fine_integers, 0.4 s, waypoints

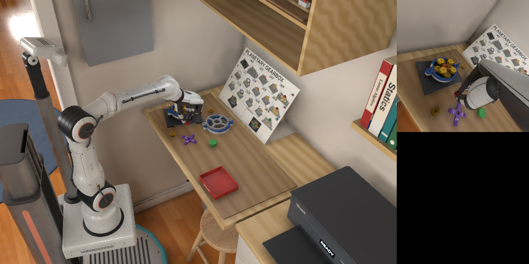R 490 323 92, 1 -1 -100, 80 60 0, 0, tips 21 51 177, 23 78 178, 9 64 90, -14 60 80, -31 59 72. Base. Camera 215 -1037 1245, 18 73 -67, 97 -23 1
48989,32291,9238,14083,27961,-17,0,2123,5117,17660,2285,7847,17850,910,6396,8959,-1438,6045,7980,-3117,5948,7196,0,0,0

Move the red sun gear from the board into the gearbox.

49090,36800,11084,9727,29901,210,50,2148,5873,17429,2422,7212,17623,907,6438,8889,-1499,6106,7932,-3061,5947,7174,-3,7,1
